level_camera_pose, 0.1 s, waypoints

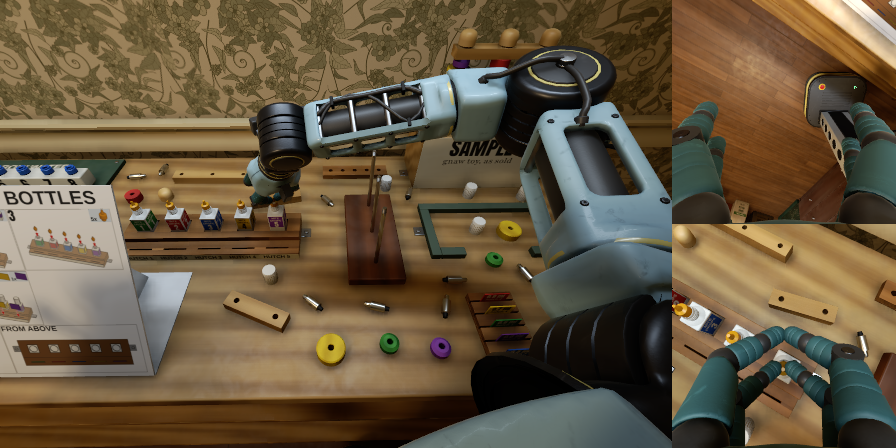R -129 397 455, -29 82 49, 86 0 51, 0, tips 19 -6 130, 19 7 130, -19 8 131, -19 -10 131. L -487 277 -45, 0 100 0, 86 0 51, 112, tips 19 66 131, 19 -66 131, -19 -66 131, -19 66 131. Base. Head -30 48. Camera 519, 0 74 67, 100 0 0
R468599364471582549586500551000t500500500i500500500m500500500r500500500 L378569239500600500586500551112t500500500i500500500m500500500r500500500 B500500500 E500500

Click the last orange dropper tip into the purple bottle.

Rt500501500i500497498m500495499r500505498 E503500
